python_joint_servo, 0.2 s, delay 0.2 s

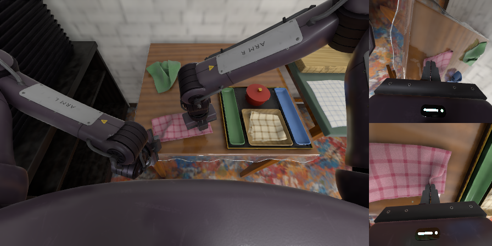R joints 113 9 -125 111 -64 7 -11, 405 -69 718, 8 -17 -98, 29 -94 19, 2. L joints 93 33 -123 143 -73 -64 117, 351 111 723, 64 -13 -76, 76 21 61, 2. Torso joints 554. Base. Head 0 60. Camera 122 1 1248, 50 0 -87, 0 -100 0
right.servo_j([1.964, 0.161, -2.178, 1.934, -1.123, 0.118, -0.188])
right.gripper.move(0.002)
left.servo_j([1.620, 0.578, -2.142, 2.497, -1.270, -1.114, 2.050])
left.gripper.move(0.002)
torso.move(0.554)
base.move(0.000, 0.000, 0.000)
head.move(0.000, 1.046)

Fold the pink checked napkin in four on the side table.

right.servo_j([1.954, 0.320, -2.184, 1.993, -1.016, 0.081, -0.248])
right.gripper.move(0.004)
left.servo_j([1.617, 0.577, -2.141, 2.497, -1.277, -1.117, 2.056])
left.gripper.move(0.003)
